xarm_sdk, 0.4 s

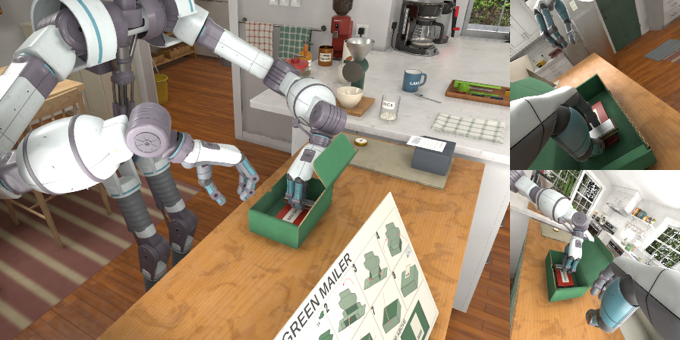R 597 -313 202, 15 12 -98, 69 70 19, 30, tips 21 33 153, 30 83 154, 6 84 154. L 661 -52 41, 0 -2 -100, 4 100 -2, 23, tips 21 -33 154, 29 -76 155, 5 -76 155. Base. Camera 1015 -936 725, -42 74 -52, 88 48 -2
right.set_servo_cartesian([596.6, -313.1, 202.4, 168.8, 1.2, 135.4])
right.set_gripper_position(216)
right.move_thumb(21.1, 32.8, 152.9)
right.move_index(30.3, 83.2, 154.3)
right.move_middle(5.8, 83.6, 154.0)
left.set_servo_cartesian([661.2, -52.3, 40.6, -179.0, -0.2, 177.6])
left.set_gripper_position(162)
left.move_thumb(21.3, -33.1, 153.6)
left.move_index(29.3, -76.4, 155.0)
left.move_middle(5.5, -76.1, 154.6)
base.move(0.0, 0.0, 0.0)

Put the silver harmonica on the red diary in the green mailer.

right.set_servo_cartesian([596.5, -313.0, 202.5, 168.9, 1.1, 135.4])
right.set_gripper_position(215)
right.move_thumb(20.9, 32.6, 153.1)
right.move_index(30.3, 83.3, 154.3)
right.move_middle(5.8, 83.7, 154.0)
left.set_servo_cartesian([661.2, -52.1, 40.7, -179.0, -0.2, 177.6])
left.set_gripper_position(184)
left.move_thumb(21.0, -31.7, 152.8)
left.move_index(29.3, -78.2, 154.9)
left.move_middle(5.5, -78.0, 154.8)
